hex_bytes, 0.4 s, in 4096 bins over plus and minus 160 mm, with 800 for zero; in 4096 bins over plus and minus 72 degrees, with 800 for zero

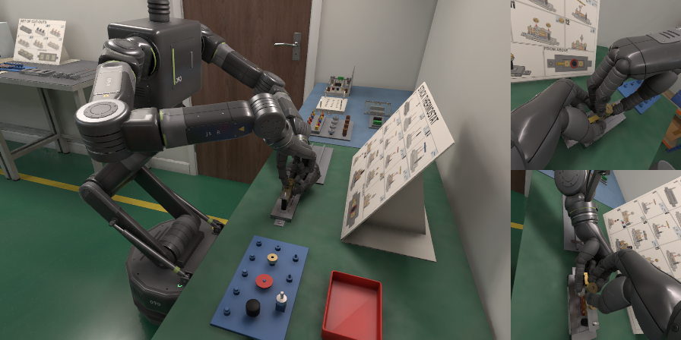R 94 423 695, 0 100 0, 77 0 64, 15, tips 15 30 125, 24 60 125, 6 60 126, -10 40 66, -22 39 59. L 98 457 698, -55 47 -69, -78 0 62, 6, tips 15 -32 124, 16 -61 125, 7 -44 65, -10 -42 57, -21 -41 52. Base. Camera 491, 1 50 87, 100 -1 0

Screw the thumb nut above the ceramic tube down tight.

80C8088098017FFB94FFF80486E7E77F97F77F98027F87ED7FB8067E48097FF7EE800800800800800800FFF800800800800800800800800800800800800800800800800800800
